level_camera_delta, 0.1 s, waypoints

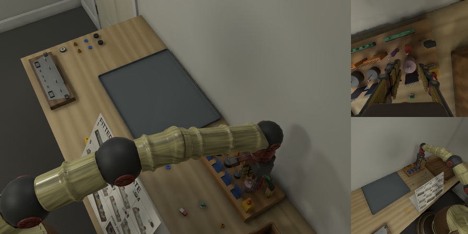R 243 1092 519, -1 100 -1, 26 0 -96, 42. Base. Camera 1196, -1 81 58, 100 1 0

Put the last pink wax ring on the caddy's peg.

R478436488501501500500 B500499500
